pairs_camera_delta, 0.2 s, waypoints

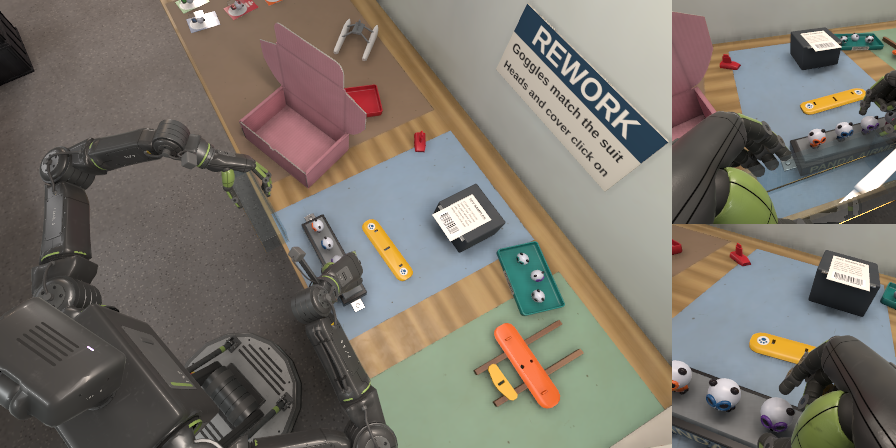R 4 94 1009, -17 -3 99, 89 -44 14, 24, tips 15 19 124, 15 74 125, 6 43 74, -10 40 66, -22 39 60. L -201 -65 976, 27 79 54, -89 43 -18, 55, tips 15 -11 125, 21 -81 125, 4 -81 125, -13 -81 121, -27 -98 106. Base. Camera 1044, -1 -39 -92

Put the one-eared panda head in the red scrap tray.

R: position x=+0 y=+4 z=+9 rotation rx=+0.0 ry=-0.2 rz=-0.4 grip=-1 thumb thumb_x=+0 thumb_y=+0 thumb_z=+0 index index_x=+0 index_y=+0 index_z=+0 middle middle_x=+0 middle_y=+0 middle_z=-1 ring ring_x=+0 ring_y=+0 ring_z=+0 little little_x=+0 little_y=+0 little_z=+0 | L: position x=-1 y=-1 z=+0 rotation rx=+0.1 ry=+0.0 rz=+0.0 grip=-14 thumb thumb_x=+3 thumb_y=-42 thumb_z=-12 index index_x=-1 index_y=+25 index_z=-5 middle middle_x=+1 middle_y=+14 middle_z=-3 ring ring_x=+0 ring_y=+5 ring_z=-1 little little_x=+0 little_y=+0 little_z=+0 | base forward=+0 left=+0 turn_left=+0.0
